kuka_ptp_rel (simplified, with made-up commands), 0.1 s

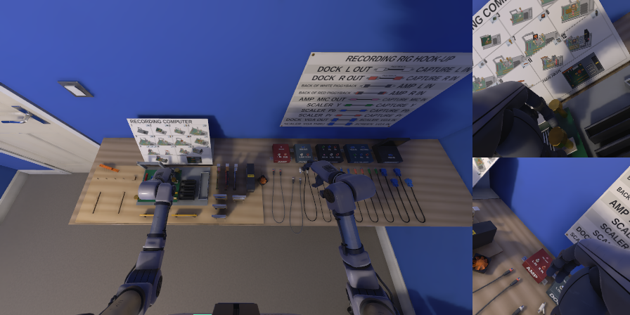R joints -7 27 123 29 -75 0, 432 -330 246, 0 0 -100, 96 26 0, 62, tips 15 8 124, 24 85 125, 5 85 125, -11 40 66, -27 38 59. L joints -3 11 90 6 -52 9, 464 351 85, -1 -1 -100, -99 -13 2, 17, tips 15 -24 124, 22 -69 126, 5 -43 71, -11 -40 63, -27 -38 58. Torso joints 776. Base. Head 0 66. Camera 220 0 926, 41 0 -91, 0 -100 0

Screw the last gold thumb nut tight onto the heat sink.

R: GRIP(61.9)
L: PTP_REL {A1 1.16, A2 -2.78, A3 -2.40, A4 -10.45, A5 -2.88, A6 13.99}
L: GRIP(16.3)
L: SET_ring({ring_x 0.1, ring_y 0.1, ring_z 1.2})
